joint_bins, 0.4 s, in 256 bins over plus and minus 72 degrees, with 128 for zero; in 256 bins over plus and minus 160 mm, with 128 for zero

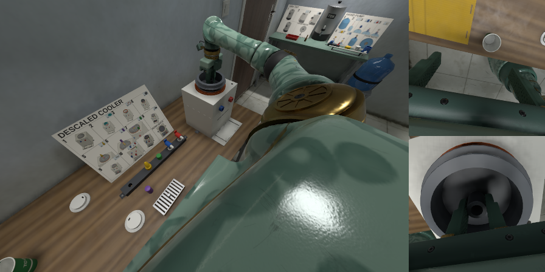R joints 55 70 -40 73 115 -120 38, 445 -573 285, 1 0 -100, -1 -100 0, 28. L joints 39 100 -33 130 130 -104 67, 301 415 347, 1 0 -100, 0 -100 0, 110. Torso joints 403. Base. Camera 90 -58 671, 36 -47 -80, -79 -61 0

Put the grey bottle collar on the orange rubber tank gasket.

124 126 128 125 123 135 123 41 128 127 129 128 128 127 129 255 128 128 128 128
